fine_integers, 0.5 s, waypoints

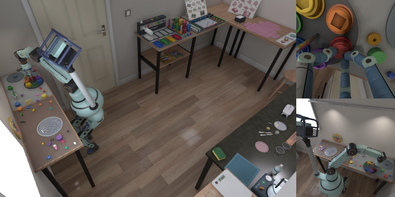R 232 -517 60, 0 0 -100, -7 -100 0, 11, tips 0 -28 148, 6 2 147, -6 2 147. Base. Camera 248 1534 1411, -42 -56 -71, -80 60 1
23156,-51674,6027,-31397,1069,50,1147,0,-2843,14784,608,197,14681,-602,214,14696,0,0,0

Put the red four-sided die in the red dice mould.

23275,-51513,6227,-31429,1000,79,110,0,-2411,14680,7,27,14389,-2,14,14395,-11,-11,0
